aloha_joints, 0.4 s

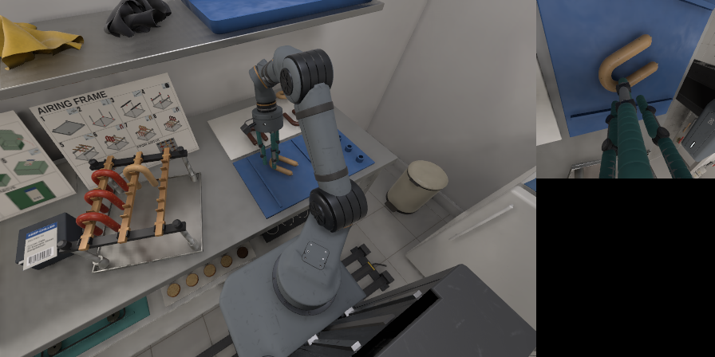R joints 58 -54 36 88 -23 88 10, 460 -147 50, -31 7 -95, -64 -75 15, 38. Torso joints 706. Base. Camera 4 132 670, 51 -30 -81, -50 -87 0
[1.019, -0.935, 0.636, 1.537, -0.400, 1.534, 0.173, 0.30, 0.706, 0.000, 0.000, 0.000]

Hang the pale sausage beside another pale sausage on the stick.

[1.119, -1.144, 0.471, 1.739, -0.158, 1.199, 0.458, 0.30, 0.706, 0.000, 0.000, 0.000]
